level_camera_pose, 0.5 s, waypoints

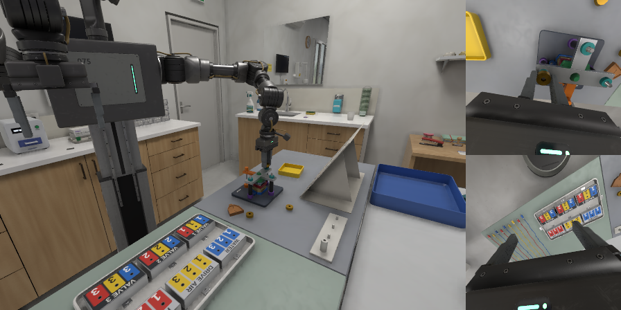R -343 77 424, 0 100 0, 80 0 60, 110. L 140 351 867, -1 100 0, -67 0 -75, 27. Camera 465, -1 33 94, 100 3 0
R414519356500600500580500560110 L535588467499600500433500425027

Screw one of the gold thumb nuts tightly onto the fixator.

R415519356 L535588466500600501407500537000
